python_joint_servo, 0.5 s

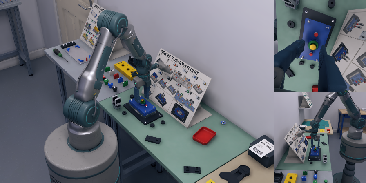R joints -8 33 115 -4 28 114, 529 63 955, 7 -2 -100, 97 -22 7, 47. Torso joints 260. Base. Camera -745 -1081 2218, 59 56 -58, 68 -74 -2
arm.servo_j([-0.140, 0.581, 2.015, -0.061, 0.480, 1.984])
arm.gripper.move(0.047)
torso.move(0.260)
base.move(0.000, 0.000, 0.000)

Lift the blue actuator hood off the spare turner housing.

arm.servo_j([-0.141, 0.638, 2.026, -0.072, 0.410, 1.997])
